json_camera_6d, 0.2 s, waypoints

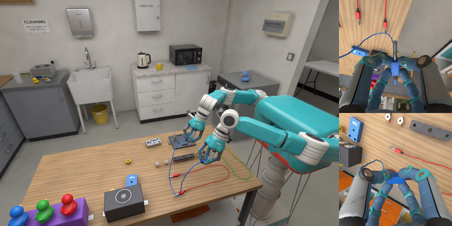R 105 134 930, -37 85 38, 91 41 -2, 17, tips 0 -14 121, 16 0 122, 0 16 123, -16 0 122. L 158 206 779, -37 86 35, 91 41 -3, 17, tips 0 14 122, 16 0 122, 0 -16 123, -16 0 122. Base. Camera 829, -1 -86 -51
{"right": {"position": [0.105, 0.134, 0.930], "rotation": [0.171, -0.336, 0.926, 0.912, 0.410, -0.019], "gripper": 0.017, "thumb": [0.000, -0.014, 0.121], "index": [0.016, 0.000, 0.122], "middle": [0.000, 0.016, 0.123], "ring": [-0.016, 0.000, 0.122]}, "left": {"position": [0.158, 0.206, 0.779], "rotation": [0.172, -0.307, 0.936, 0.912, 0.410, -0.033], "gripper": 0.017, "thumb": [0.000, 0.014, 0.122], "index": [0.016, 0.000, 0.122], "middle": [0.000, -0.016, 0.123], "ring": [-0.016, 0.000, 0.122]}, "base": [0.000, 0.000, 0.000]}

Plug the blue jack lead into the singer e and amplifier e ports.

{"right": {"position": [0.106, 0.095, 0.907], "rotation": [0.162, -0.315, 0.935, 0.894, 0.448, -0.003], "gripper": 0.002, "thumb": [0.000, 0.013, 0.100], "index": [-0.024, 0.000, 0.084], "middle": [0.000, -0.024, 0.083], "ring": [0.024, 0.000, 0.084]}, "left": {"position": [0.162, 0.173, 0.762], "rotation": [0.165, -0.293, 0.942, 0.900, 0.435, -0.023], "gripper": 0.002, "thumb": [0.000, -0.013, 0.102], "index": [-0.025, -0.003, 0.081], "middle": [0.001, 0.026, 0.080], "ring": [0.023, -0.003, 0.084]}, "base": [0.000, 0.000, 0.000]}
